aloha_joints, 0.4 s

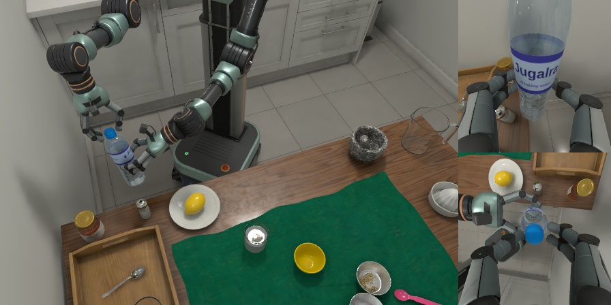R joints 59 -19 47 3 -100 53, 667 -4 1044, 6 23 -97, 81 -58 -9, 38, tips 0 -28 145, 12 28 146, -12 27 146. L joints 19 -8 71 -132 49 -167, 671 27 921, 63 -65 -43, -76 -62 -19, 48, tips 0 33 145, 12 -32 146, -12 -32 146. Torso joints 789. Camera 1119 576 1800, -55 -25 -79, -42 91 1
[0.340, -0.131, 1.244, -2.309, 0.864, -2.909, 0.38, 0.000, 0.033, 0.145, 0.012, -0.032, 0.146, -0.012, -0.032, 0.146, 1.038, -0.325, 0.813, 0.046, -1.743, 0.918, 0.30, 0.000, -0.028, 0.145, 0.012, 0.028, 0.146, -0.012, 0.027, 0.146, 0.789]

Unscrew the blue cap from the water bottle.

[0.339, -0.132, 1.248, -2.311, 0.865, -2.907, 0.26, 0.000, 0.002, 0.134, 0.012, -0.007, 0.139, -0.012, -0.008, 0.139, 1.032, -0.325, 0.817, 0.044, -1.743, 0.915, 0.20, 0.000, -0.020, 0.145, 0.012, 0.022, 0.146, -0.012, 0.021, 0.146, 0.789]
